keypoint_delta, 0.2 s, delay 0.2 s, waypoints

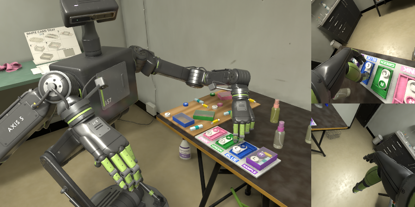R -119 372 427, 0 100 0, 85 0 -53, 96, tips 15 -12 123, 21 106 124, 4 106 125, -13 107 122, -28 104 102. L 264 545 780, 0 100 0, 13 0 99, 36, tips 15 -21 125, 23 -72 126, 6 -72 125, -10 -41 66, -21 -40 59. Base. Camera 620, -4 44 90, 100 8 0

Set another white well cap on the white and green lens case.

R500499502500501499500500499 L499496617485499503515499494t500501500i500500500m500500500r500500500l500501501 B500500500
